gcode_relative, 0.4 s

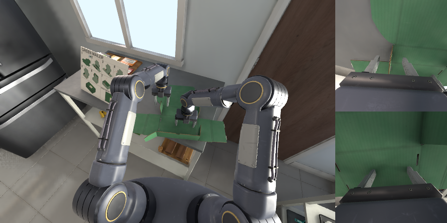R 497 -29 15, 0 0 -100, 2 -100 0, 90. L 609 129 54, -20 0 -98, 3 -100 -1, 65. Base. Head 8 52. Camera 46 11 706, 61 9 -79, 14 -99 0

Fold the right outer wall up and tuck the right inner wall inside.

T2 G91 G1 X-0.2 Y-0.2 Z0.2 A0.0 B0.0 C0.0 S27.8
